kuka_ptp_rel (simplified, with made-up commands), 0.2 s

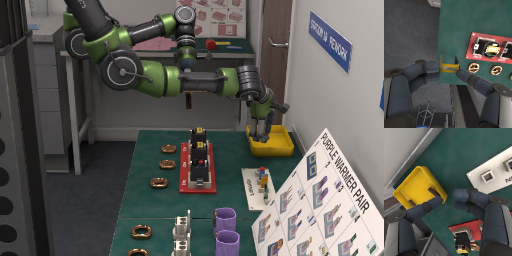R joints -18 19 66 46 -46 115, 628 32 93, 19 19 -96, -47 -84 -26, 18, tips 0 -18 130, 12 17 131, -12 17 130. L joints 19 -10 114 44 -109 86, 395 247 155, 5 -3 -100, 5 -100 3, 26, tips 0 22 129, 12 -21 131, -12 -21 131. Torso joints 741. Base. Camera 410 -1378 706, 0 92 -39, 100 1 1

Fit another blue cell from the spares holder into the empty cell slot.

R: PTP_REL {A1 3.09, A2 -0.07, A3 1.95, A4 -6.01, A5 -6.86, A6 4.36}
R: GRIP(17.6)
L: GRIP(11.5)
